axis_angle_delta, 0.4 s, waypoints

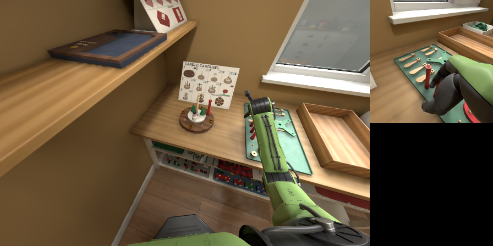R 592 -416 162, 45 10 -89, 16 -99 -3, 18, tips 15 24 124, 15 70 125, 6 43 74, -10 40 66. Base. Camera 129 -8 642, 68 -6 -73, -9 -100 0

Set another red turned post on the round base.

position: -5.5 -6.0 -0.4; rotation: -0.11 0.22 -0.97 14.5; gripper: 1.8; thumb: 0.0 0.0 0.0; index: 0.0 0.0 0.0; middle: 0.0 0.1 0.0; ring: 0.0 0.0 0.0
